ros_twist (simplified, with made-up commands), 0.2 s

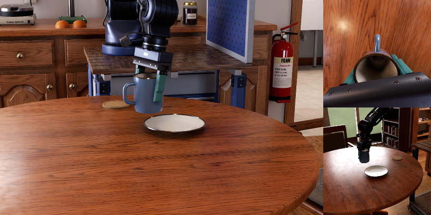R 200 822 120, 16 7 -98, 44 -90 1, 79. Camera 432 2145 447, -19 -95 -26, -98 20 0

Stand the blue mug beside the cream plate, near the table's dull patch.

twist: {linear: {x: -0.140, y: 0.190, z: 0.000}, angular: {x: 0.01, y: -0.03, z: 0.14}}
gripper: {position: 0.069}
